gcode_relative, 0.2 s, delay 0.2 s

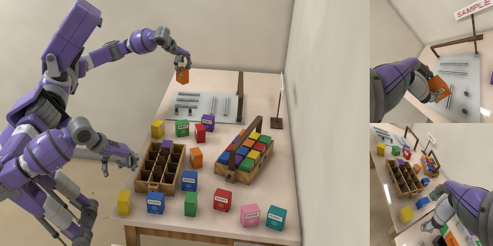R 340 -361 221, 0 0 -100, 92 39 0, 75, tips 15 2 124, 24 91 125, 7 92 125, -10 41 66. L 575 399 238, 1 1 -100, -82 -57 -1, 34, tips 16 -20 124, 24 -69 126, 6 -69 125, -10 -43 56. Base. Camera 522 -1425 1064, 3 85 -53, 100 -4 0

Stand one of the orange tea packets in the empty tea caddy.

T1 G91 G1 X0.0 Y0.0 Z0.0 A0.0 B0.0 C0.0 S74.7
T2 G91 G1 X-9.4 Y-46.8 Z-4.3 A-0.2 B0.1 C-3.8 S19.6
T2 M100 (thumb) -1.6 -0.1 -0.1
